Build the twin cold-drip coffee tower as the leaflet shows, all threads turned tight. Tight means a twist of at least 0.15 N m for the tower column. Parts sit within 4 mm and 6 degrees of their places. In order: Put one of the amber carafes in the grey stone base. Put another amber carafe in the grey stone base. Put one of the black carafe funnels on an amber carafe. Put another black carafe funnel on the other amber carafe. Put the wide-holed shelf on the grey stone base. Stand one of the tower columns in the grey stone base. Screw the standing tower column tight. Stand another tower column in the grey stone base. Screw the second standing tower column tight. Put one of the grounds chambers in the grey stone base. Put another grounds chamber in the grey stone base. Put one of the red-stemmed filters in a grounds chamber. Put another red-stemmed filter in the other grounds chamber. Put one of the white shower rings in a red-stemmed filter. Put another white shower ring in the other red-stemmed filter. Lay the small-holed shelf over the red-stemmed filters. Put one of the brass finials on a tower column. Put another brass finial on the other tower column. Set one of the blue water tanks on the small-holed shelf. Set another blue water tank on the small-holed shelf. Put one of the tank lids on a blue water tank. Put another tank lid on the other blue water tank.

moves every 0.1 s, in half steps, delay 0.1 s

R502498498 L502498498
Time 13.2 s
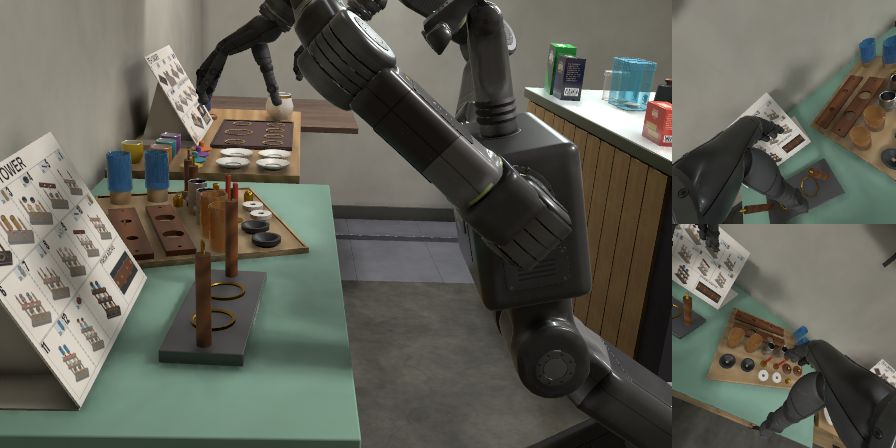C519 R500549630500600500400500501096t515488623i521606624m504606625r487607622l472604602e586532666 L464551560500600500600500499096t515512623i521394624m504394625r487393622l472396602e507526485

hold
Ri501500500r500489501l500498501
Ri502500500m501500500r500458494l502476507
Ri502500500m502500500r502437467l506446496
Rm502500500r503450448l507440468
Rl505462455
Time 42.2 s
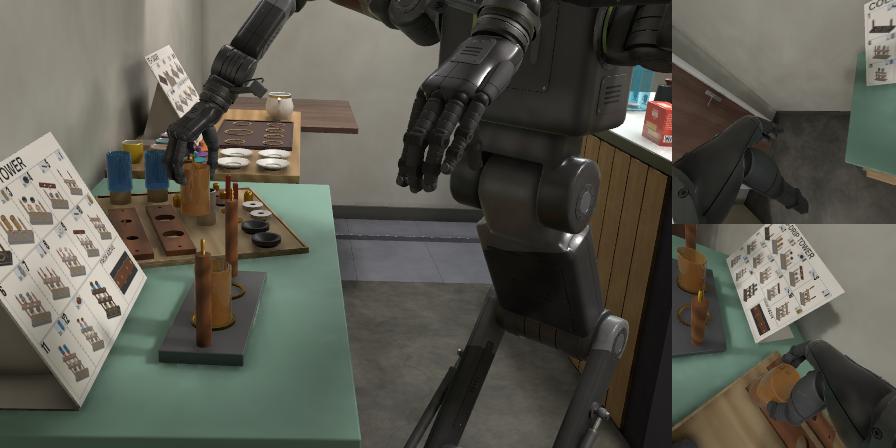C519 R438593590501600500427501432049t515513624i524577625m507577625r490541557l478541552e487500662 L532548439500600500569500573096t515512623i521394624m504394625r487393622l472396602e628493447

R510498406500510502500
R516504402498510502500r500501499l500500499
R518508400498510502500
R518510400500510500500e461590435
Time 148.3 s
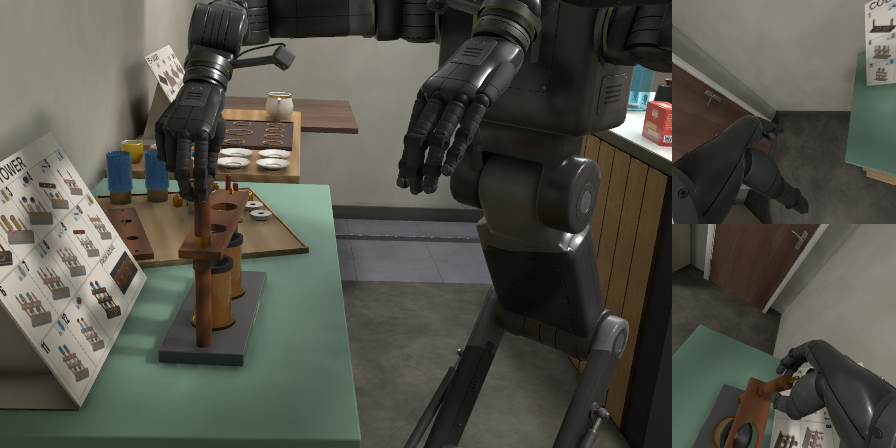C519 R460570489500600500489500401027t515526624i524568625m506567625r490541564l478540558e461521591 L532548439500600500569500573096t515512623i521394624m504394625r487393622l472396602e628492447

R500498500498418500500r500499501
R502498502500412500500r500499501
R502498502500406500500l500499501
R502498502500402500500
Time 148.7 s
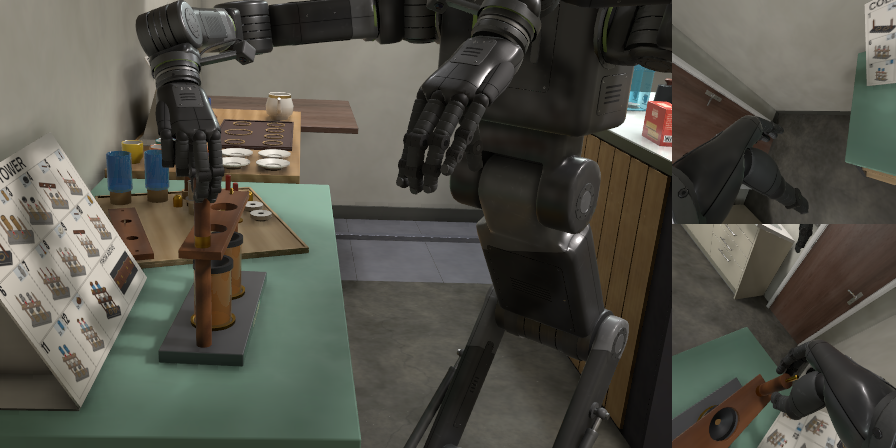C519 R460570489500600500548500412027t515526624i524568625m506567625r490540566l479540559e463525583 L532548439500600500569500572096t515512623i521394624m504394625r487393622l472396602e628492447

R502498502500416500500
R504496500500454500500
hold
R500498506500498502500
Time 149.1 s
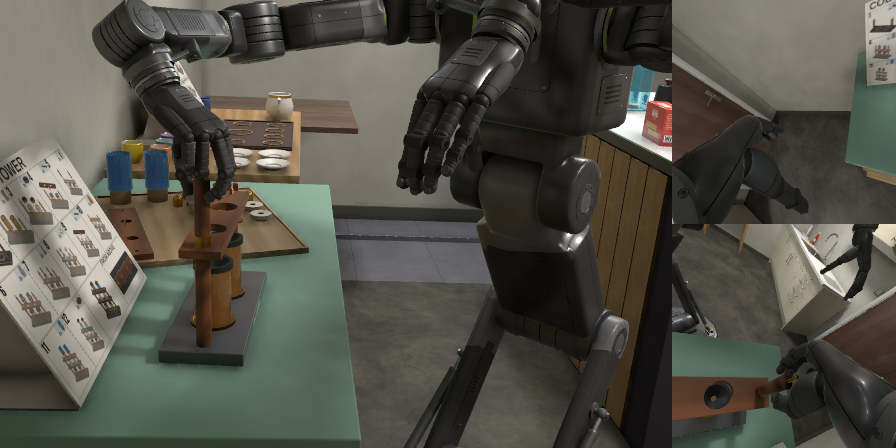C519 R460570488501600500588499452027t515526624i524568625m506567625r490540566l479539560e469525567 L532548439500600500569500572096t515512623i521394624m504394625r487393622l472396602e628492447

hold
hold
hold
Rt500501500i500499500
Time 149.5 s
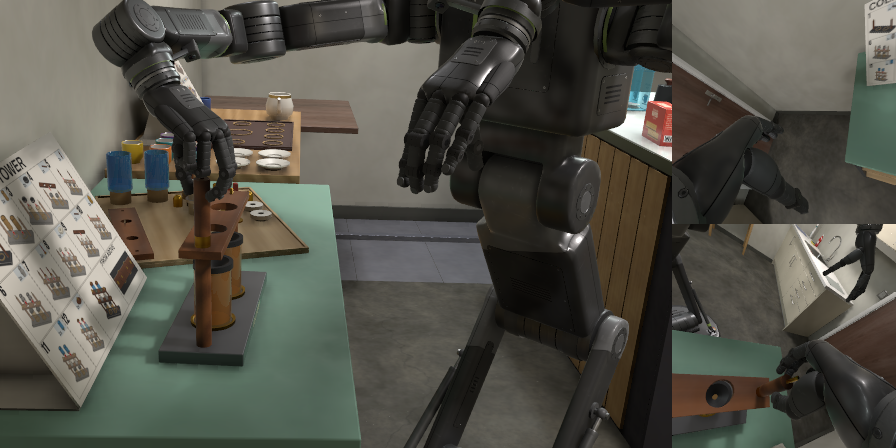C519 R460570489500600500588500453027t515526624i524568625m506567625r490540566l479539560e469524566 L532548439500600500569500572096t515512623i521394624m504394625r487393622l472396602e628492447

Rt500504500i500496500m500496500
Ri500496500
R500498502500502500500t500504500i500496500
Rt500501500i500496500m500496500
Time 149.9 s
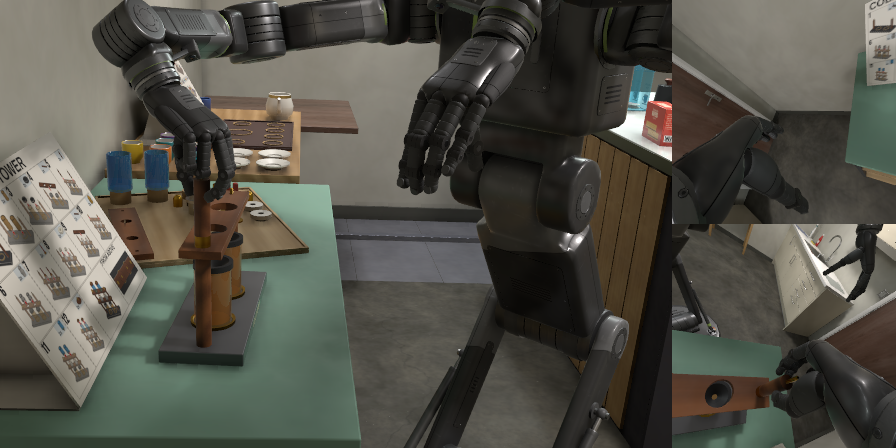C519 R460570489500600500588500453021t515528624i524565625m506565625r490540566l479539560e469524566 L532548439500600500569500572096t515512623i521394624m504394625r487393622l472396602e628492447

R502498502500504500500i499500500m500501500
R502498502500520500500t501510497i499496499m500497499r500500499l500501499
R500498502500540500500t503525491i498489496m499491496r500500497l501500497e481504548
R500498504500568500500t505537483i498483493m499484492l501500497
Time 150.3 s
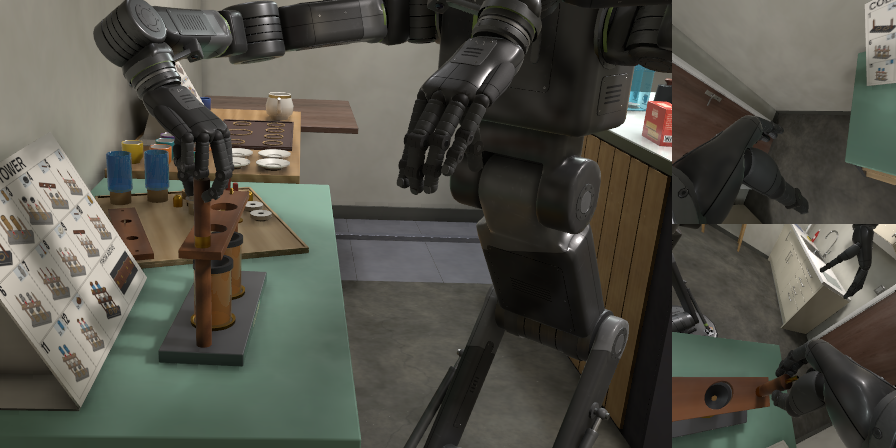C519 R460570489500600500584500446018t515530624i523562625m506563624r490540566l478539560e468525569 L532548439500600500569500572096t515512623i521394624m504394625r487393622l472396602e628492447

R502496502498588500500t505534484i498483493m499486493r500500497l501501497
R504496502498592500500t505534483i497481492m500485493r500500497l501500497e478490580
R504496502498590500500t506534484r500500497l500500498
R504496500500584500500t506532485i496482493m500486493r500500497l500500498
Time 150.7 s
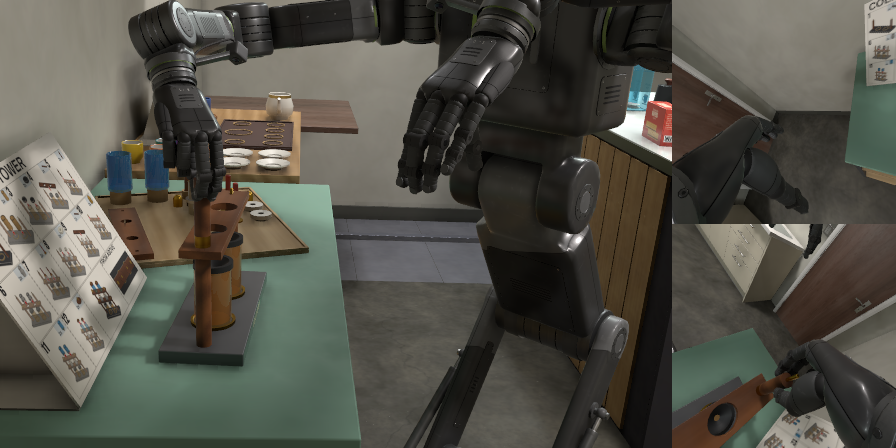C519 R460571489500600500541500409012t514533623i525561625m505560624r490540562l479540556e462525585 L532548439500600500569500572096t515512623i521394624m504394625r487393622l472396602e628492447

R506496500500580500500t506530487i496483494m499487494r500500497l500500498
R504496500500580500500t506525490i497487496m499489496l500501498e498488508
R504496500500584500500t506523491m500491496r500501498l500501498
R502498498500588500500t505519493i498489496m501492497
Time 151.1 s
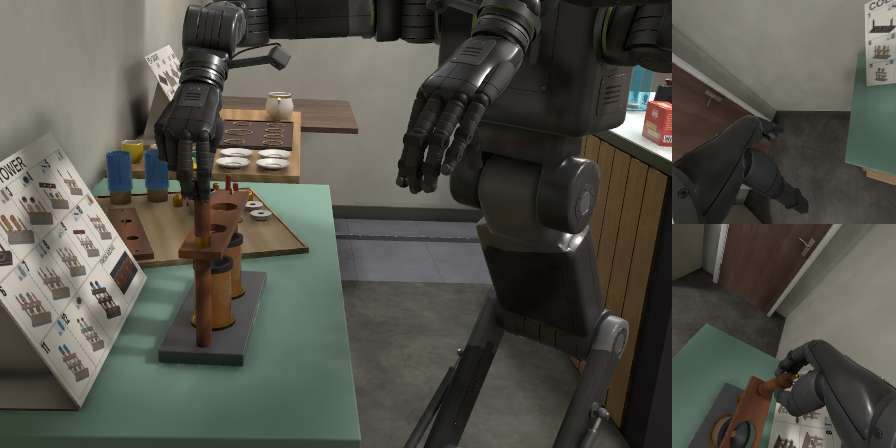C519 R460571489500600500481500402012t513533623i524561625m505560624r490540559l479540553e461521592 L532548439500600500569500572096t515512623i521394624m504394625r487393622l472396602e628492447

R502498498500594500500t505517494m501493497r500501499l500501499
R504498498502600502500t505516495i497490497m500494498r499501499l500501499
R502498498502602502500
R502498498502602500500t505518494i497490496m500494497r500501499e528500409
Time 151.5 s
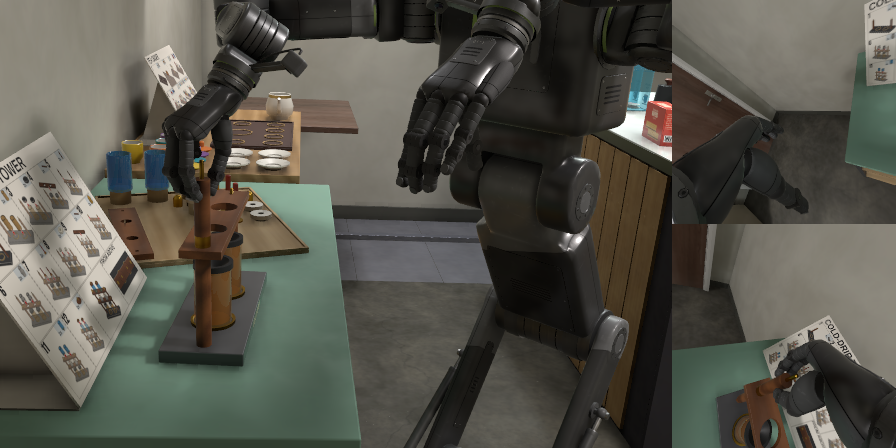C519 R460571489501600499423500436013t514532624i524561625m506560624r490541557l478541552e463521583 L532548439500600500569500572096t515512623i521394624m504394625r487393622l472396602e628492447

R502498498502604500500t505519494i498489496r500501499
R502496498502604502500t505521493m500494497
R502496500502572502500t505524491i498488495m500492496r500501499
R500496500502532502500i498487495
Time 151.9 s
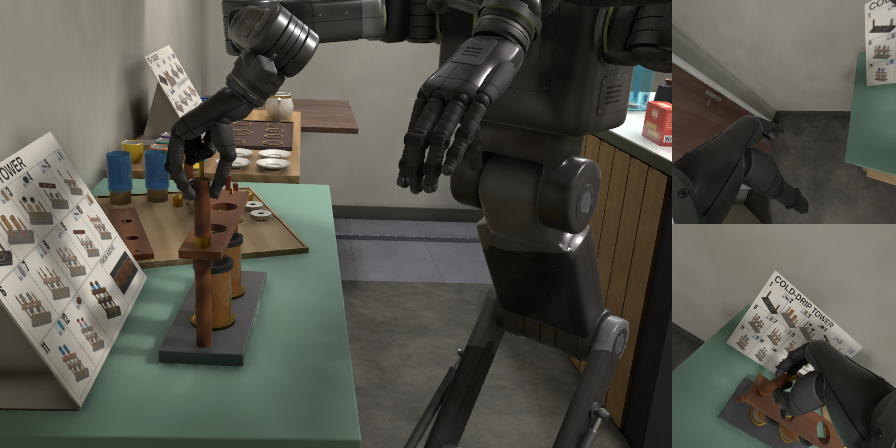C519 R460571489500600499400500506014t514532624i523561625m506560624r490542556l478541551e469522566 L532548439500600500569500572096t515512623i521394624m504394625r487393622l472396602e628492447

R500496500502508500500m500491496
Rt506525490i498486495m500490496
Rt506522491i498487495m500491496
Rt502510497i499494498m500496498
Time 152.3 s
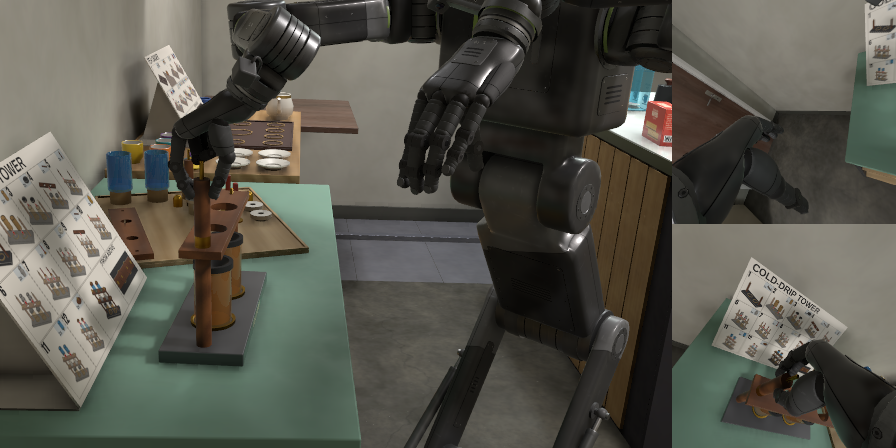C519 R460571489500600500402500520013t514533624i524561625m506560624r490543556l478541551e471523562 L532548439500600500569500572096t515512623i521394624m504394625r487393622l472396602e628492447

R500496500500496500500t500499500i499500500m500501500
R500496500500482500500t500499500i500501500e492490512
R500496500500466500500t500499500i500502500m500502500
R500496502500442500500t500498500i500502500m500502500
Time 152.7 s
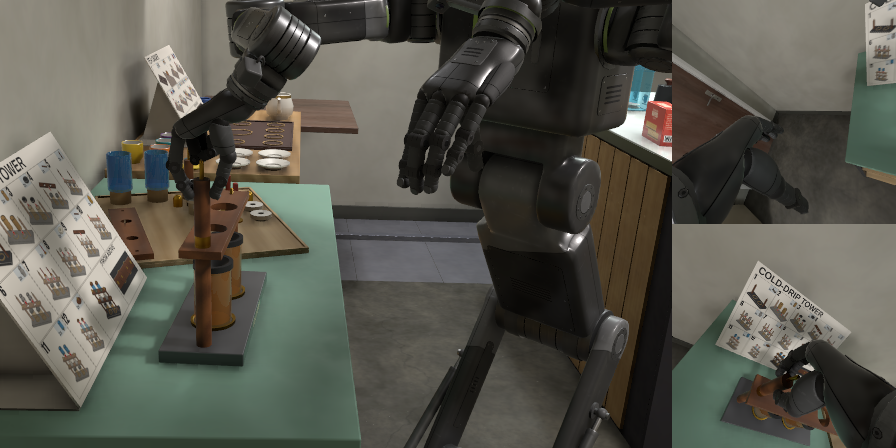C519 R460570489500600500401500511017t513530624i524563625m505562624r490543556l478541551e470522563 L532548439500600500569500573096t515512623i521394624m504394625r487393622l472396602e628492447

R500498504500420500500t500497500i500504500m500503500
R500498504500408500500t500497500i500503500e469490575
R500498504500406500500r500500501
R500498504500404500500t501498500m500502500r500499502l501498503
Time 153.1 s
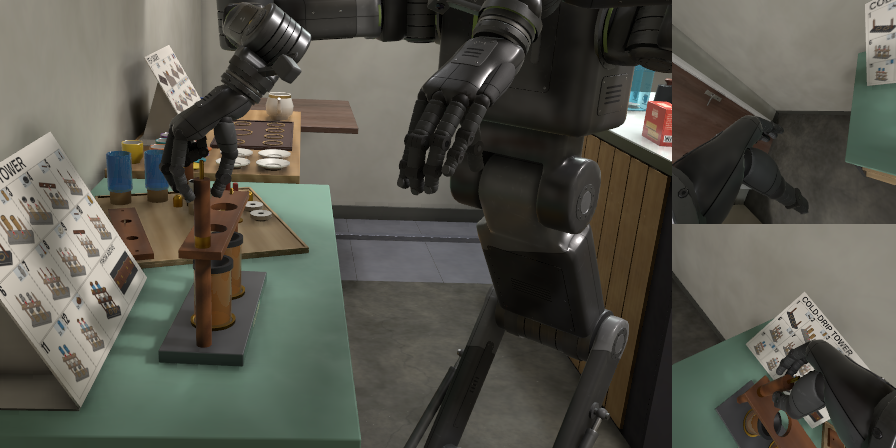C519 R460570488500600500412500453024t513527624i524566625m505565625r490543556l478541551e465521576 L532548439500600500569500572096t515512623i521394624m504394625r487393622l472396602e628492447

R500498504500406500500i500501500r500498506l500498505
R498496502498434500500r500499504l500499504
R498496502498472500500t501499500m501501500l500500502
Rm501501501r500500502l500500502
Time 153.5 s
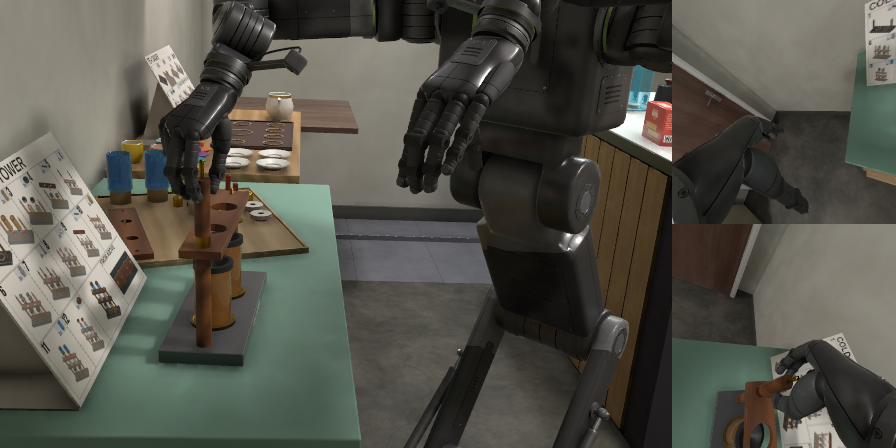C519 R460570489499600500450500413026t514526624i524567625m506567625r490541561l478540555e461521588 L532548439500600500569500573096t515512623i521394624m504394625r487393622l472396602e628492447

Rt501500501
R500498502r500500502
Rr500500502l501500502
hold
Rr500500502
R502498504l500500501
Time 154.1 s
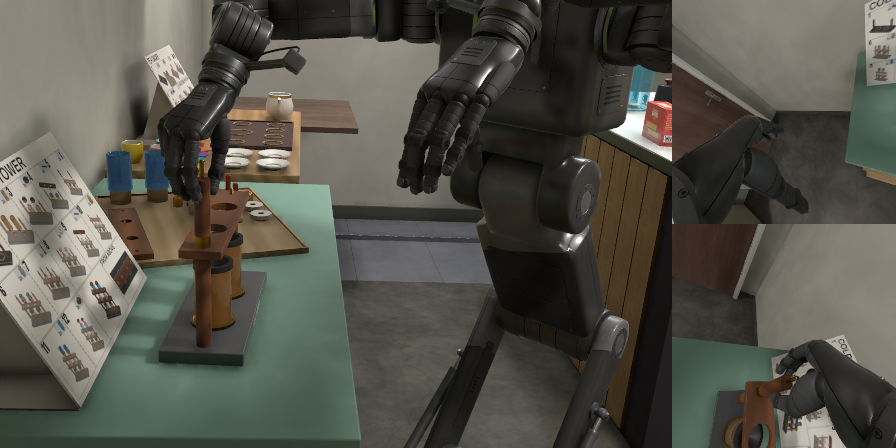C519 R460570489500600500451500413027t515526625i524568625m506568625r490541564l479539559e461521589 L532548439500600500569500572096t515512623i521394624m504394625r487393622l472396602e628492447

hold
Rr500499501
hold
Rt500505500i500497500m500496500
R500498500t500506500i500491500m500490500
Rt500506500i500490501m500494500
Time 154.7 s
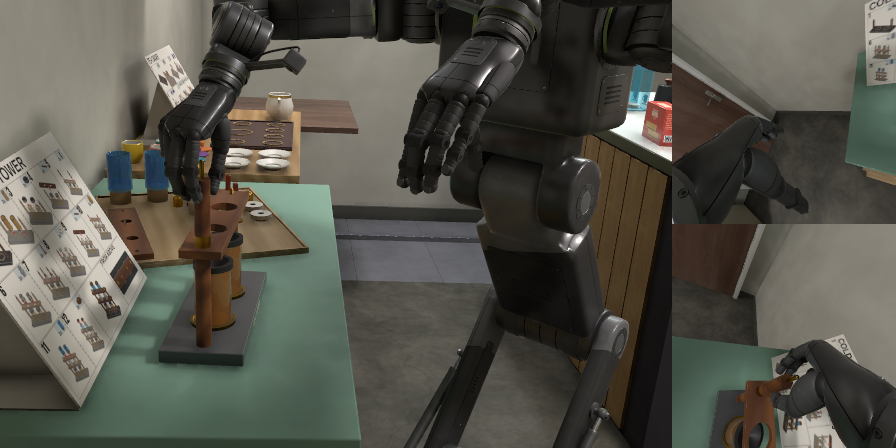C519 R460570489500600500450500413025t515527625i524567625m506567626r490540566l479539559e461521589 L532548439500600500569500572096t515512623i521394624m504394625r487393622l472396602e628492447

Rt500501500i500495500m500494500
Rt500505499i500499499m500497499
Rt502520493i498493496m499491495r500500498l500500499
Rt504533486i497486494m499485492r500500497l501500497
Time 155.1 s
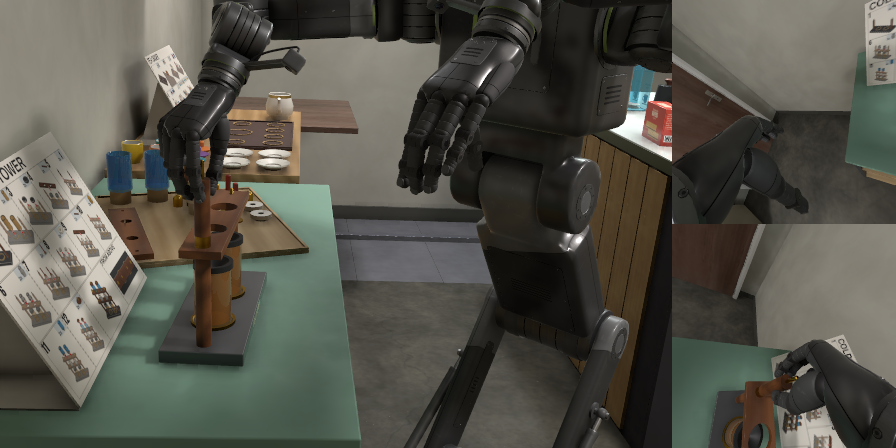C519 R460570489500600500450500413017t515529625i524561626m507561626r490540566l479539559e461521589 L532548439500600500569500572096t515512623i521394624m504394625r487393622l472396602e628492447

Rt504533485i497485494
Rt503527489i498487495m499487494r500500497l501501497
Rr500500497
Rl500500498
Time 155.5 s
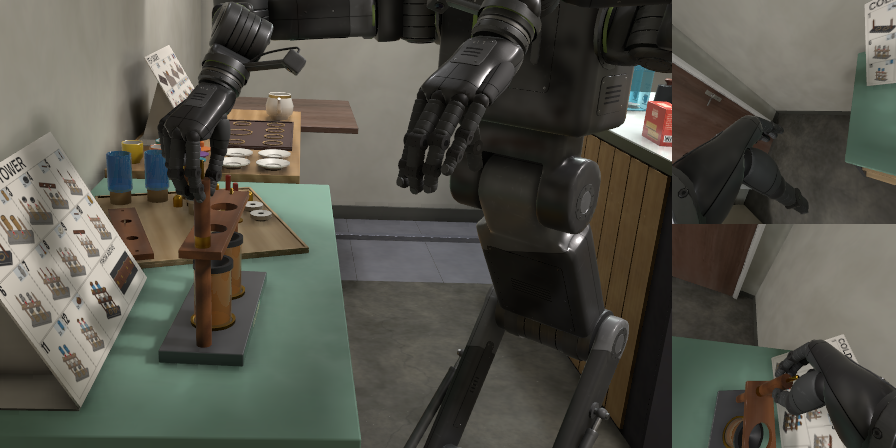C519 R460571489500600500450500413013t515532624i524560625m506560625r490540563l479540556e461521589 L532548439500600500569500572096t515512623i521394624m504394625r487393622l472396602e628492447

Rt504529488i498486495m500487494r500500497l500500498
Rl500500498
Rt504532486i497485494m500485493r500501497l500501498
R500496500500502500500t504535483i496483493m500484491l500501498
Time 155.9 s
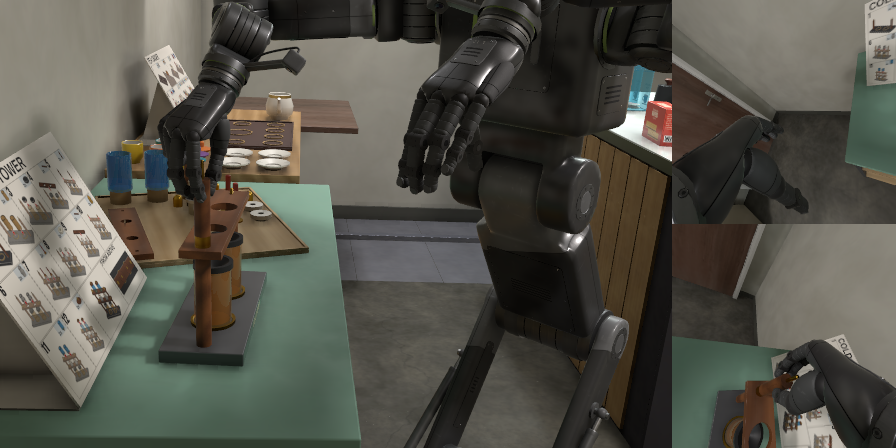C519 R460571489500600500450500413013t515532624i525560625m506560625r491540559l479540553e461521589 L532548439500600500569500572096t515512623i521394624m504394625r487393622l472396602e628492447

R500496500500510500500t505537482i496482493m499483491r499501498
R502496500500516500500r499501499l500501499
R502496500500518500500l500501499
R500496500500518500500t504536482i497482492m501485492r500502499e502494488
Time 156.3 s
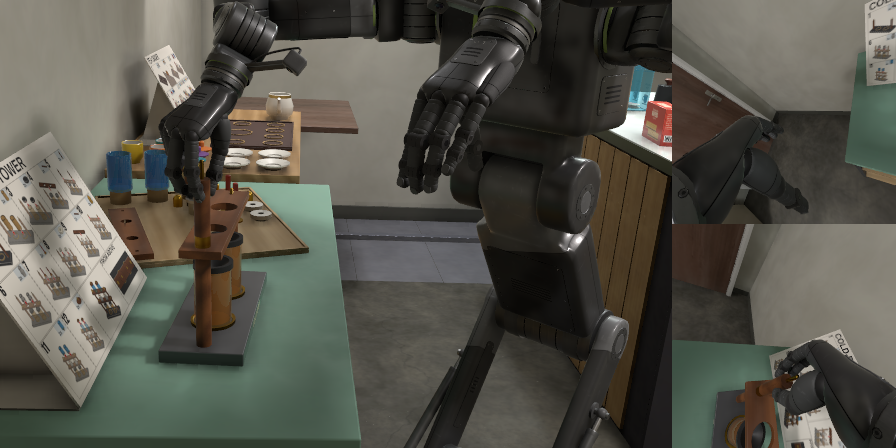C519 R460570489500600500444500417011t515533624i524561625m503558624r490541557l478542551e462521588 L532548439500600500569500572096t515512623i521394624m504394625r487393622l472396602e628492447

R500496500500518500500t504535483m502487493
R500496500498520500500
R502496500500520500500t504534484m502488494
R502496500500520500500t503533484i495483493
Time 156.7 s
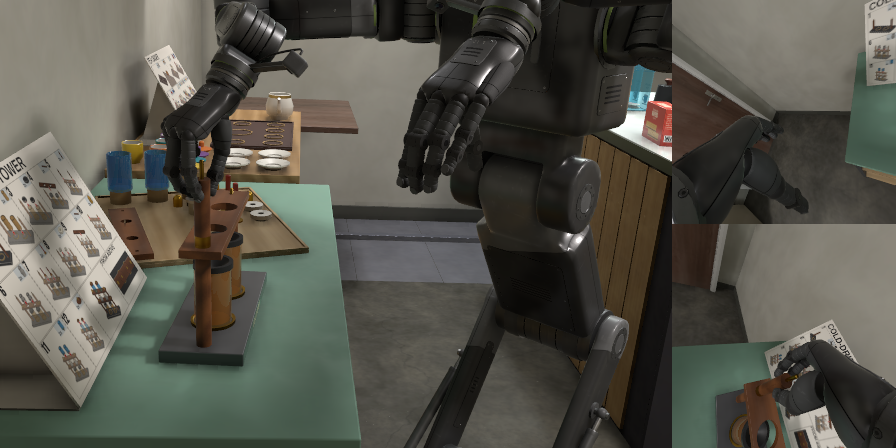C519 R460571489500600500433500426011t515533624i525560625m504557624r490543556l478542551e462521586 L532548439500600500569500572096t515512623i521394624m504394625r487393622l472396602e628492447

R502496498500518500500t503532485i495483493m501488494
R502496498500518500500m501489494
R502496498500518500500t503531486
R502496498498516500500
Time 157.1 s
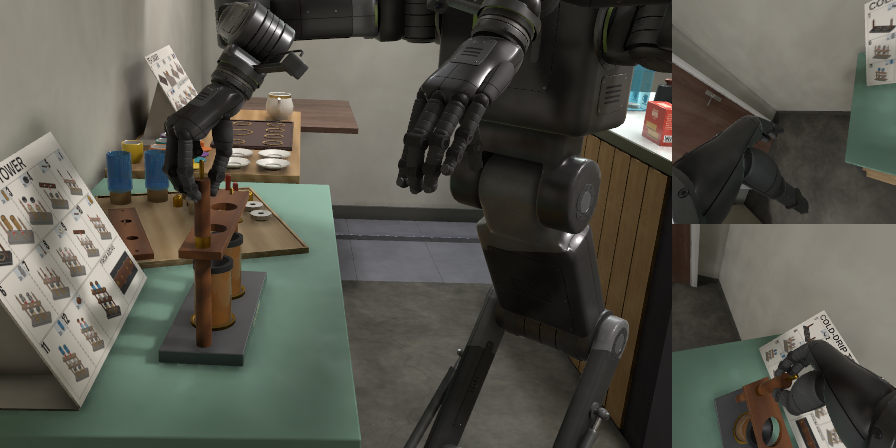C519 R460570489500600501423500436012t515533624i524561625m505558624r490543556l478542551e463521583 L532548439500600500569500572096t515512623i521394624m504394625r487393622l472396602e628492447

R502496498498510500500m501489495
hold
hold
R502496498500506498500
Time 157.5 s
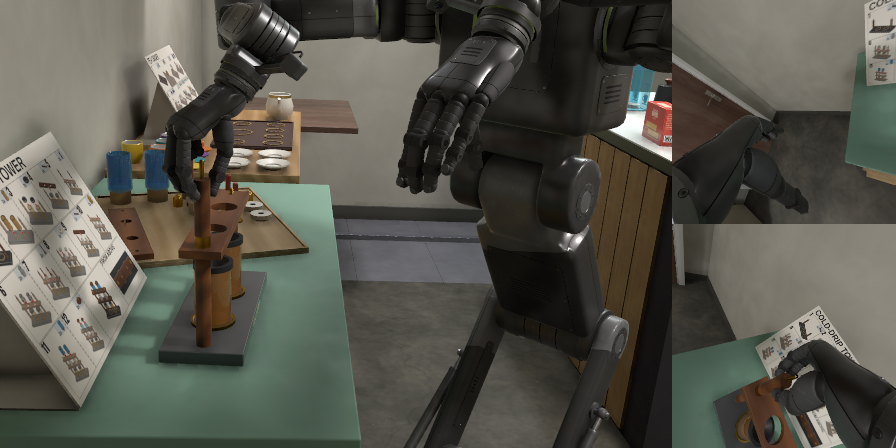C519 R460570489499600500419500441012t515532624i524561625m505558624r490543556l478542551e463521582 L532548439500600500569500572096t515512623i521394624m504394625r487393622l472396602e628492447

R502496498500512498500
R504496498498514500500
R504496498498514500500
R504496498500514500500e504494486
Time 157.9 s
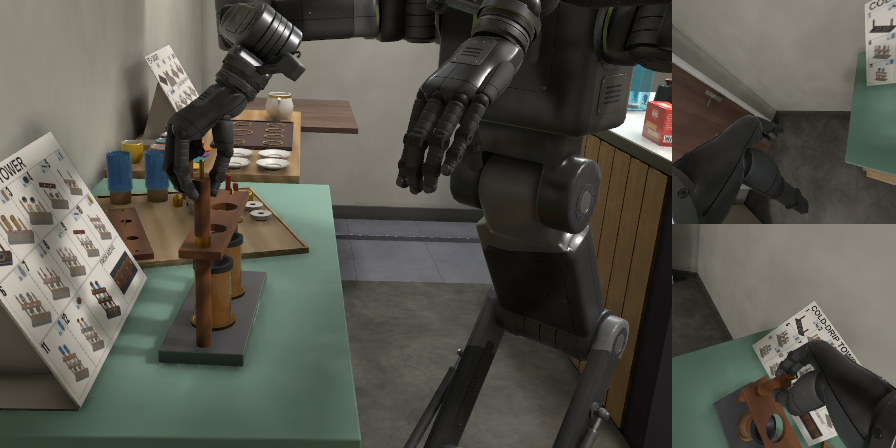C519 R460570489499600500415500448013t514532624i523561625m506558625r490543556l478542551e463521580 L532548439500600500569500572096t515512623i521394624m504394625r487393622l472396602e628492447

R504496498500514500500
R504496498498514500500
R502496498498512498500
R502496498500508498500
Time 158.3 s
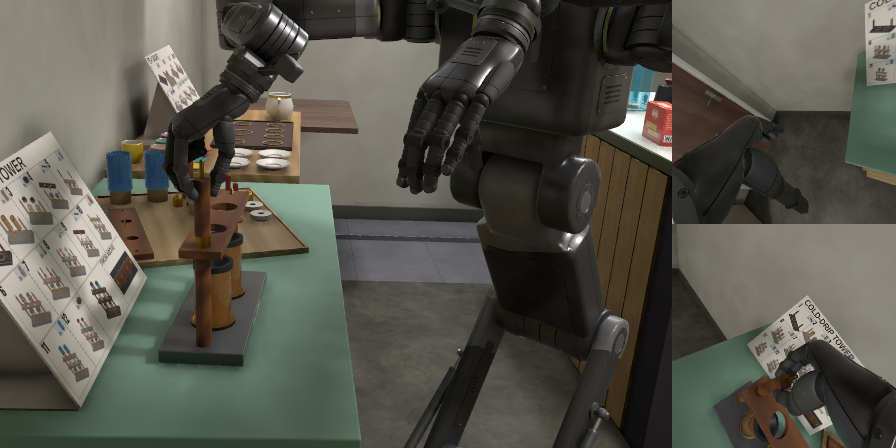C519 R460570489499600500410499457013t513532624i523561625m506559625r490543556l478542551e464521578 L532548439500600500569500572096t515512623i521394624m504394625r487393622l472396602e628492447

hold
hold
R502496500498506500500
R502496500498510500500
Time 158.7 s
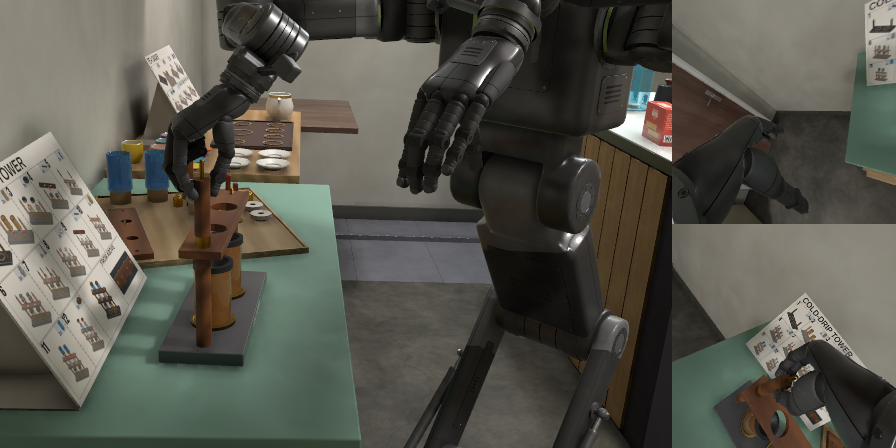C519 R460570489500600500409500460013t513532624i523560625m506559625r490543556l478542551e464521577 L532548439500600500569500572096t515512623i521394624m504394625r487393622l472396602e628492447

R502496500500514498500
R502496500500514498500
R502496500500514500500t507532486
R502496500500514500500
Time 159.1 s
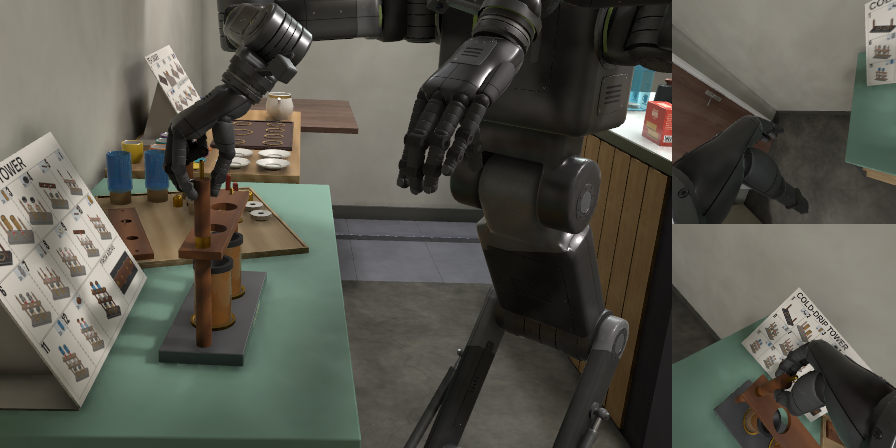C519 R460570489500600500405500469013t513532624i523560625m506559625r490543556l478542551e465521575 L532548439500600500569500573096t515512623i521394624m504394625r487393622l472396602e628492447

R502496500498514500500
R502496500498514500500
hold
hold
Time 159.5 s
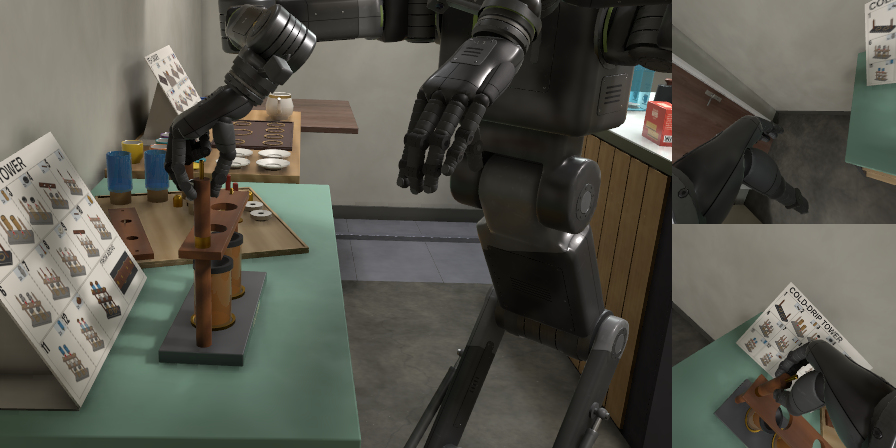C519 R460570489499600500402499478013t513532624i523561625m506559625r490543556l478542551e466521572 L532548439500600500569500572096t515512623i521394624m504394625r487393622l472396602e628492447

R502496500500506498500
R502496500500512498500
R502496500498514500500
R502496500498514500500
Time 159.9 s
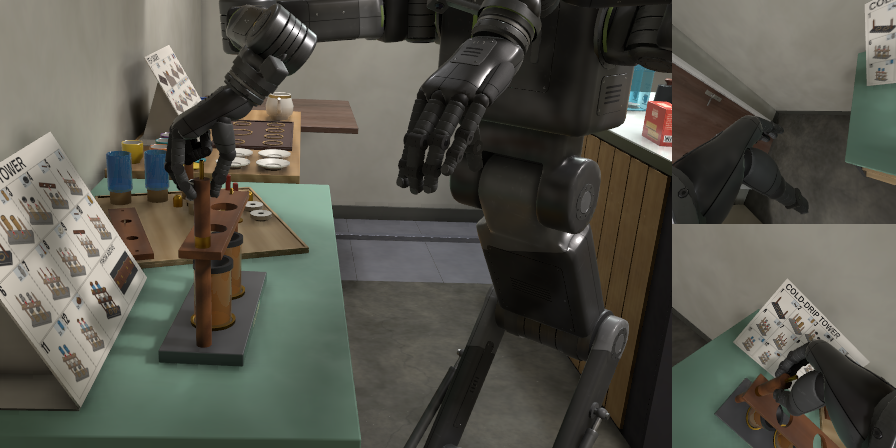C519 R460570489500600501401500484013t513532624i523561625m506559625r490543556l478542551e467522571 L532548439500600500569500572096t515512623i521394624m504394625r487393622l472396602e628492447

R502496500500514500500e506494486
R502496498500514500500t508532486
R502496498500514500500
R502496500498514498500
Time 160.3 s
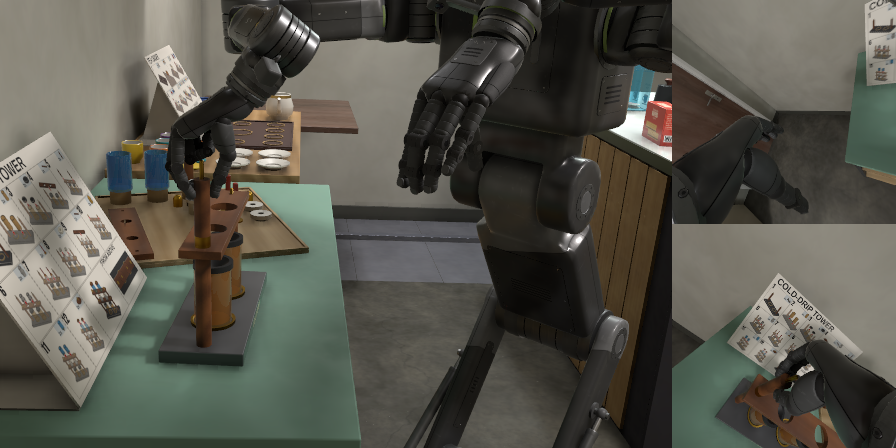C519 R460570489499600501400499494013t513532624i523561625m506559625r490543556l478542551e468521568 L532548439500600500569500572096t515512623i521394624m504394625r487393622l472396602e628492447

R502496500498510498500
hold
hold
R502496498500506500500
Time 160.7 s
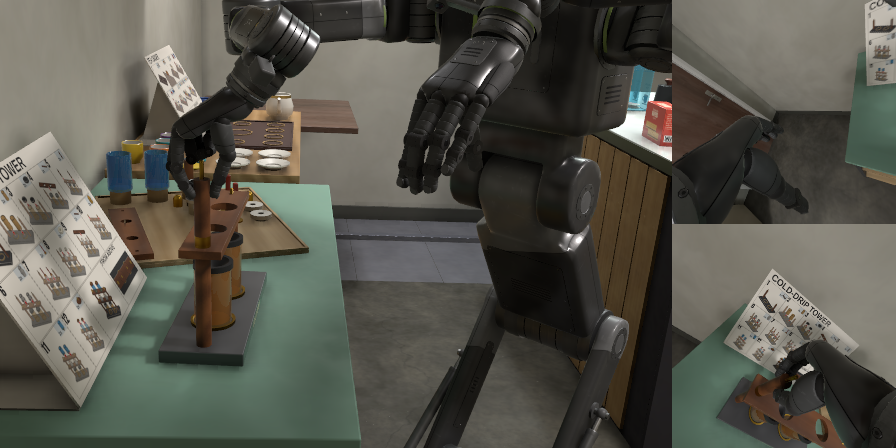C519 R460570489500600501400500500013t514532624i523561625m506559625r490543556l478542551e468521567 L532548439500600500569500572096t515512623i521394624m504394625r487393622l472396602e628492447

R502496498498512500500
R502496500498514500500
R502496500498514500500
R502496498500514500500
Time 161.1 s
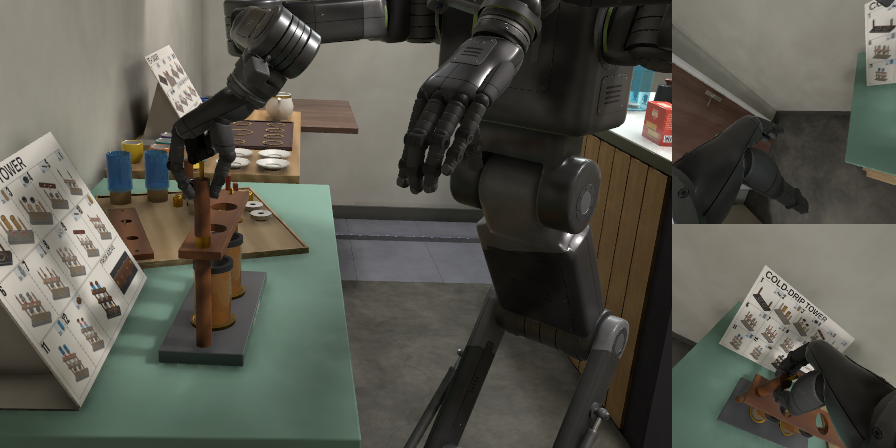C519 R460570489500600500400500508013t514532624i523561625m506559625r490543556l478542551e469522565 L532548439500600500569500572096t515512623i521394624m504394625r487393622l472396602e628492447

R502496498500514500500
R502496498498514500500
R502496500498512500500
R500496500498508500500
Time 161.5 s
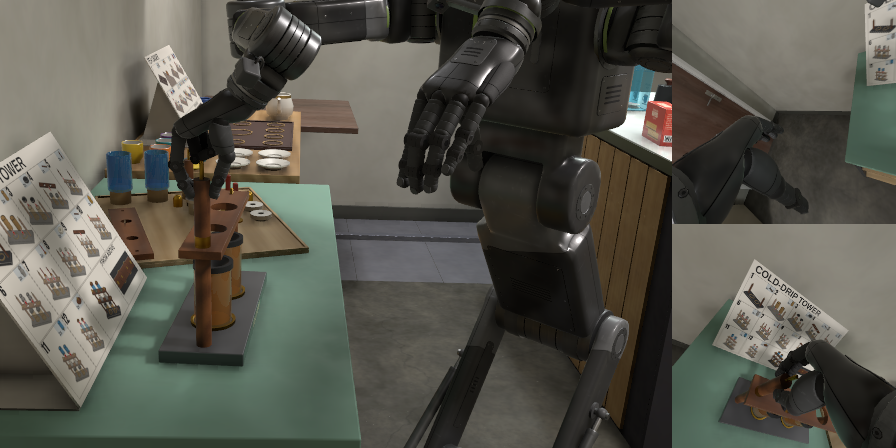C519 R460570489499600501402499518013t514532624i523561625m506559625r490543556l478542551e471522563 L532548439500600500569500572096t515512623i521394624m504394625r487393622l472396602e628492447

hold
Rt509532485i497482492m499489495
hold
Rt507525490i498486494m499491496
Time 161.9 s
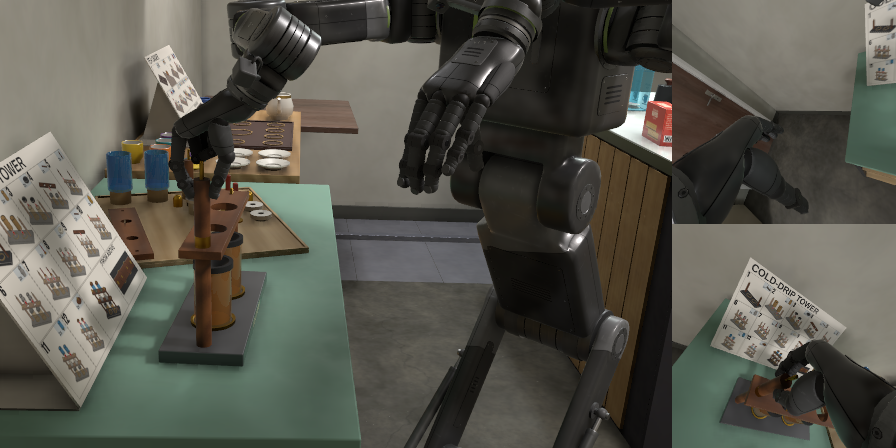C519 R460570489499600500402499520013t514532624i523561625m506559625r490543556l478542551e471522562 L532548439500600500569500572096t515512623i521394624m504394625r487393622l472396602e628492447

R500496500500498498500t502509498i499495499m500497499
R500496500500494498500t500499500i500501500m501501500
R500496500498478500500t500499500i500501500m501502500
R502498500498460500500t500499500i500502500m501502500e483490530
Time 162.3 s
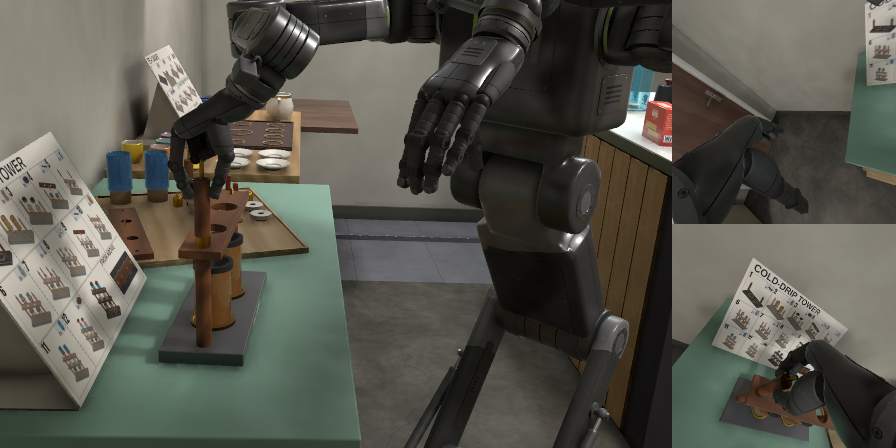C519 R460570489500600501401500517016t513530625i524562625m506560625r490543556l478542551e471522562 L532548439500600500569500572096t515512623i521394624m504394625r487393622l472396602e628492447

R502498502500442500500t500498500i500502500m500502500
R502498502500428500500t501495500i500505500m500505500r500499501l500499501
R500498504500424500500m500506500r500499502l500500503
R500498504500424500500t501498500r500498506l500499503
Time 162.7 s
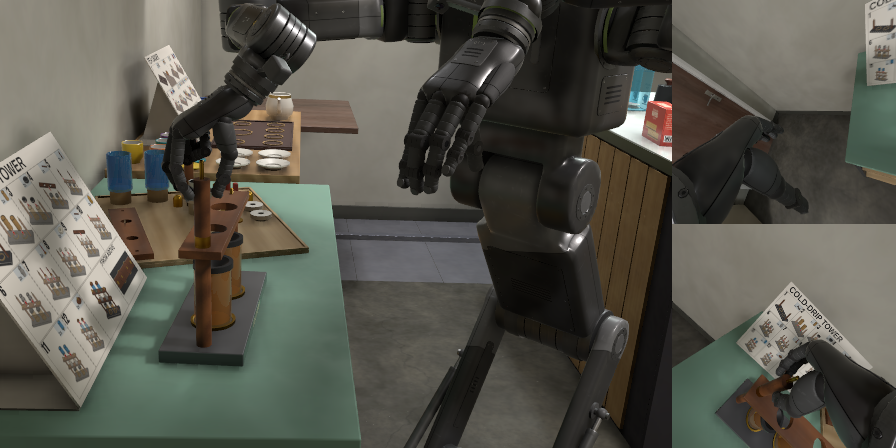C519 R460570489500600501404500471024t514526625i524566625m507565625r490542556l478542551e466521572 L532548439500600500569500572096t515512623i521394624m504394625r487393622l472396602e628492447

R500498504498424498500r500499504l501498506e481496562
R502498504498430498500r500497504l500498503
R500498502498456500500r500498503l500500503
Rr500499503l500500502
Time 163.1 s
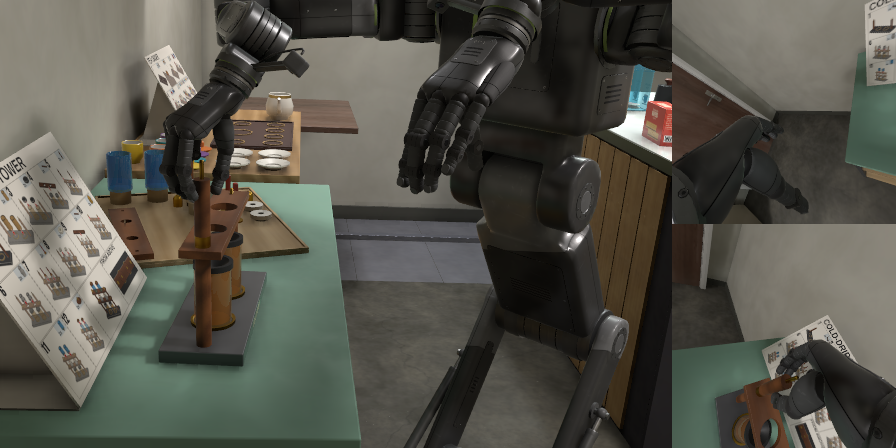C519 R460570489500600500431500427028t514525625i524568625m507568625r490539562l478540557e462520584 L532548439500600500569500572096t515512623i521394624m504394625r487393622l472396602e628492447

hold
R502498502500500500500
Rr500501501l501500501
Rt501504500i500497500m500497500r500501502l501499501
Rt501509500i500492500m500491500
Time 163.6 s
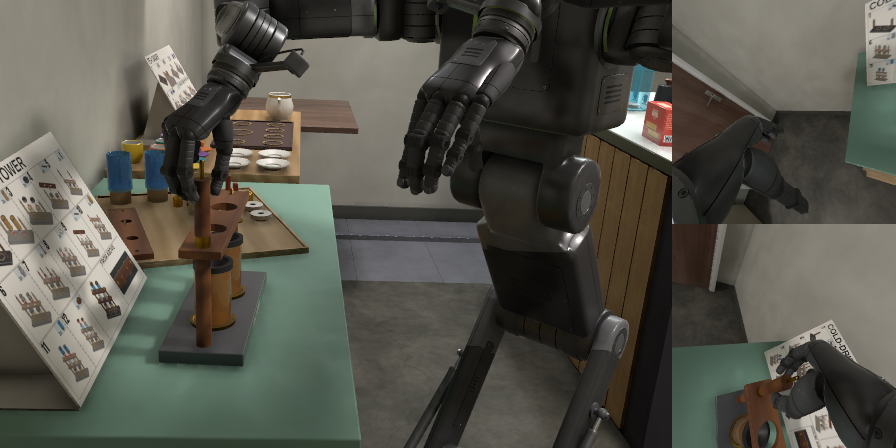C519 R460570489500600500434500425028t514525625i524568625m507568625r490539565l478540559e462521586 L532548439500600500569500572096t515512623i521394624m504394625r487393622l472396602e628492447

R500498504t501504499i500498499m500498499
Rt501516495i499493498m499493497r500501498l500500499
Rt503528488i498488495m499488494r500500497l500500497
Rt504536483i497482493m499483492
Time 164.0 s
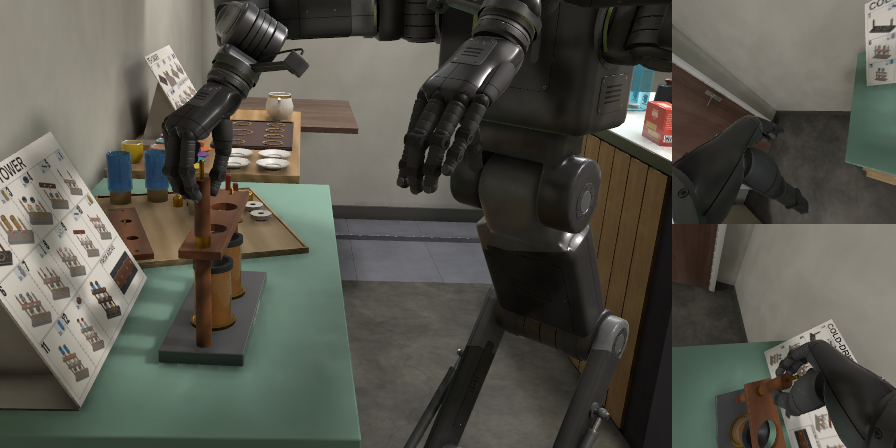C519 R460570489500600500433500425017t515531624i524563625m506563624r490540566l479539559e462521586 L532548439500600500569500572096t515512623i521394624m504394625r487393622l472396602e628492447

Rm499485493r500500497l501500497
Rm499485493r500500497
Rr500500497l501501498
Rr500500497l500501498
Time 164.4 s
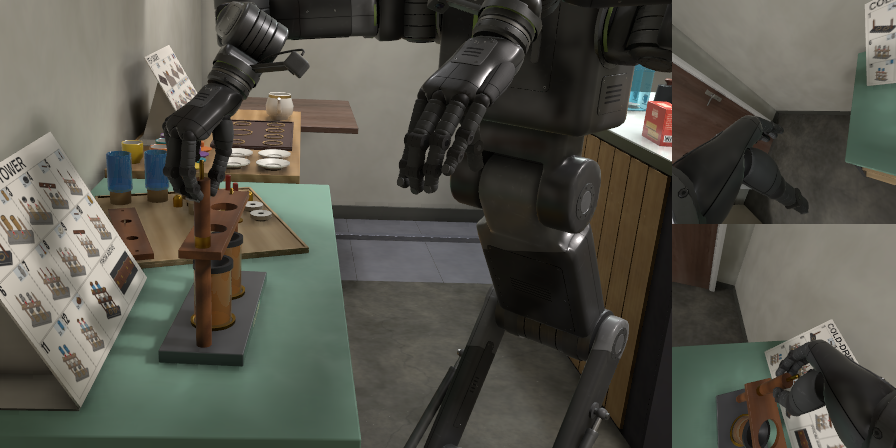C519 R460571489500600500433500425013t515534623i523562624m505561624r490540562l479539556e462521586 L532548439500600500569500573096t515512623i521394624m504394625r487393622l472396602e628492447

Rl500500498
Rr500501497l500500498
R500496502500502500500
R500496502500508500500
R498496502500514500500r499501499l500501499
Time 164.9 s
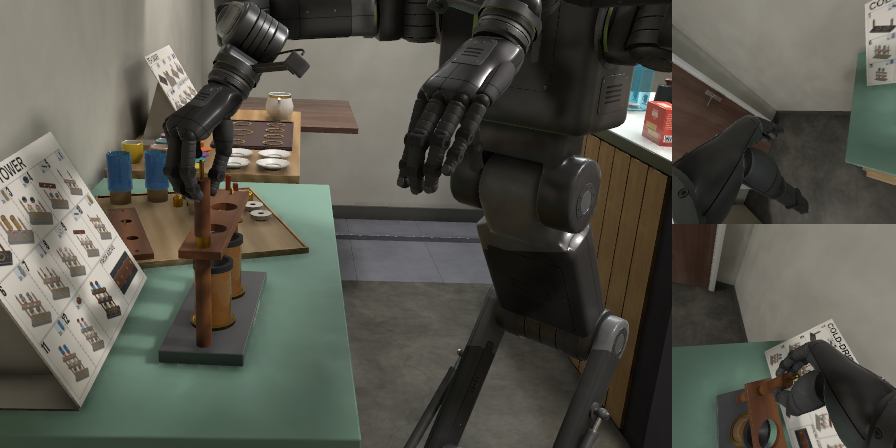C519 R460571489500600500433500426013t515534623i523562624m505561624r491541558l479540552e462521586 L532548439500600500569500573096t515512623i521394624m504394625r487393622l472396602e628492447

R498496502500518500500
R498496502500520500500
R498496502500520500500r500501499l500501499
R498496502500520500500
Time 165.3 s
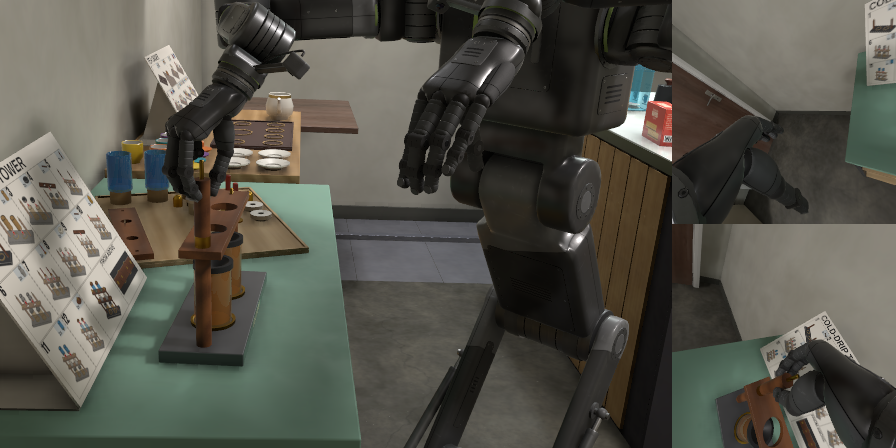C519 R460571489500600500424500435013t515534623i523562624m505561624r490542557l479541552e462521584 L532548439500600500569500572096t515512623i521394624m504394625r487393622l472396602e628492447

R498496502500520500500
R498496502500520500500
R498496502500520500500e504492484
R498496502500520500500
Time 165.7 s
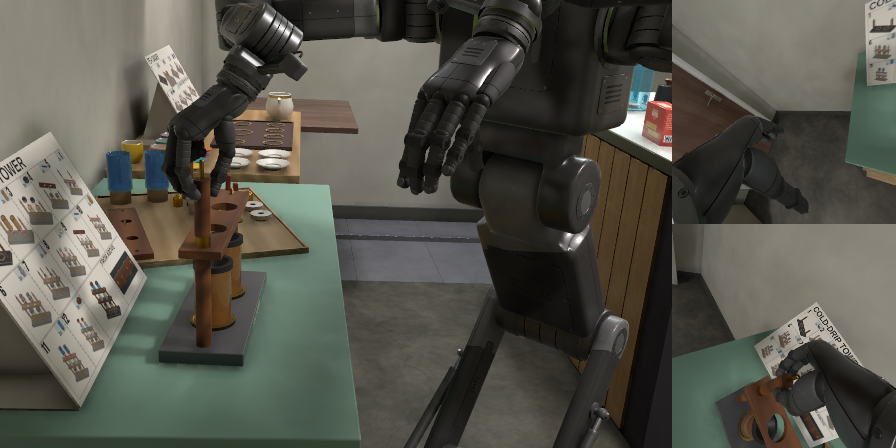C519 R460571489500600500415500447013t514534623i523561624m505562624r490542556l478542551e463521581 L532548439500600500569500572096t515512623i521394624m504394625r487393622l472396602e628492447

R498496504500520500500
R498496504500518500500
R498496504500512502500m500484492r500501500
hold
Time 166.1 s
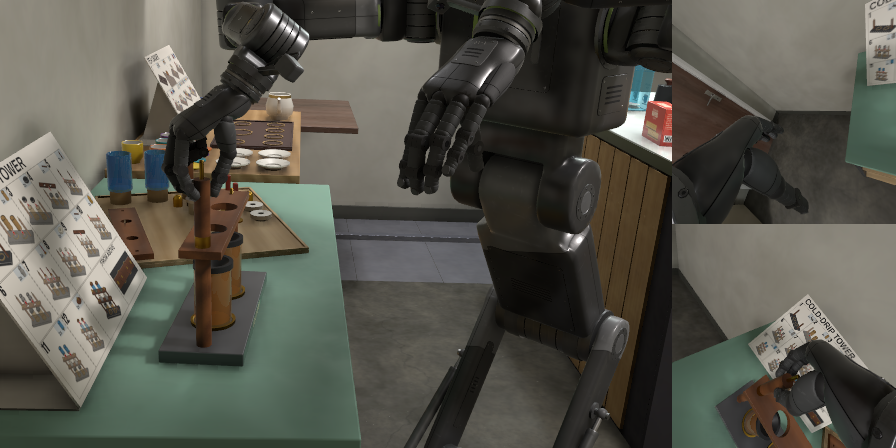C519 R460571489500600500409500458013t513534623i523561624m505562624r490542556l478542551e464521578 L532548439500600500569500573096t515512623i521394624m504394625r487393622l472396602e628492447

hold
hold
R498496504500506498500
R498496504500512498500
